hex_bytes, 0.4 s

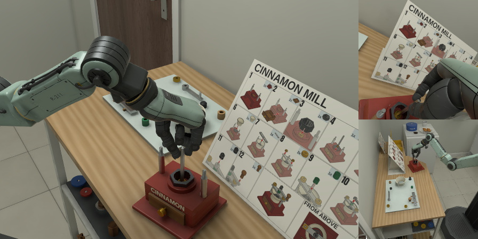R 3 506 645, 5 100 0, 98 -5 20, 0, tips 21 45 149, 24 71 151, 8 55 76, -13 51 67. Base. Camera 668, 0 55 83, 100 0 0

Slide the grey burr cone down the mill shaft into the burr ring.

800800800800800800E987E179C7F67E08497F480080486D8007E787A800800800
